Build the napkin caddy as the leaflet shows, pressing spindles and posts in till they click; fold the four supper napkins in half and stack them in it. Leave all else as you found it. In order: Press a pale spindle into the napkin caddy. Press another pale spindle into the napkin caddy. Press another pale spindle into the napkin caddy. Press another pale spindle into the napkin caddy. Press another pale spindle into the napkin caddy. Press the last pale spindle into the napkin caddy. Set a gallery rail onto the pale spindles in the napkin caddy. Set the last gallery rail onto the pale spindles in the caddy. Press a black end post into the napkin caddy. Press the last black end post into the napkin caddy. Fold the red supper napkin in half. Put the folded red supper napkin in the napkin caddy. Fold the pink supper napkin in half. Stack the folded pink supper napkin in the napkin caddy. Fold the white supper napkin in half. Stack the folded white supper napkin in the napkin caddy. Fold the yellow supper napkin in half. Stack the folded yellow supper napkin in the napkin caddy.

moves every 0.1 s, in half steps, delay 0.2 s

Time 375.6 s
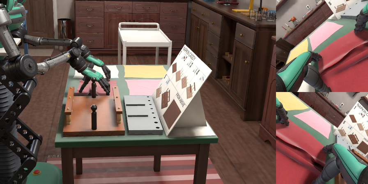C520 R453658679504600505600496505096t522471615i521606624m503601626r488607621l472603603e395608598 L450658728504600497400504495096t518527616i521394624m504398625r487393621l472397603e346606743

R513512503 L512510501
R513510503 L513510503
R514510502 L513510503
R514510502 L513510503
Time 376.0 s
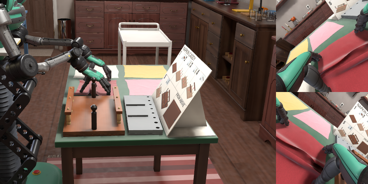C520 R454658679503600505600496504096t522471615i521606624m503600626r488607621l472603603e395608598 L452658728504600497400504495096t518528616i521394624m504399625r487393621l472397603e347607743

R513510503 L513512503
R513510503 L513510503
R513510503 L512510501
R513510503 L514510502
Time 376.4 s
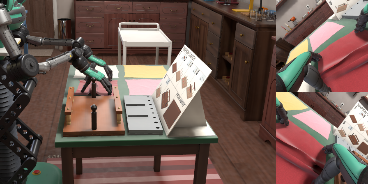C520 R455658679503600505600496505096t522471615i521606624m504600626r488607621l472603603e396608599 L453658728504600497400504495096t518528616i521394624m504399625r487393621l472397603e348607743

R513510503 L513512503
R513510503 L512512501
R513510503 L512510501
hold
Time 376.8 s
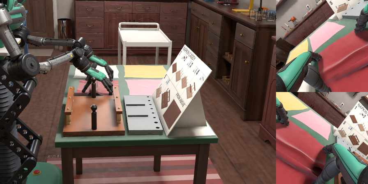C520 R457658679503600505600497505096t522471615i521606624m504601626r488607621l472603603e397607599 L454658728504600497400504495096t518528616i521394624m504399625r487393621l472397603e350607743

hold
hold
hold
R510510502500500504500 L510510502498500505500
R513508503499500507500 L513508503
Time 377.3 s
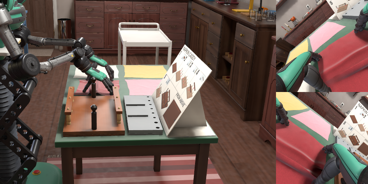C520 R457658679503600505600497505096t522471615i521606624m504601626r488607621l472603603e397607600 L455658728504600497400503495096t518528616i521394624m504399625r487393621l472397603e350607743

R515508503500500509500 L513508504499500507500
R517510503499500507500 L513508504499500507500
R517510503499500507500 L515510503499500507500
R515508503499500507500 L514510502499500507500
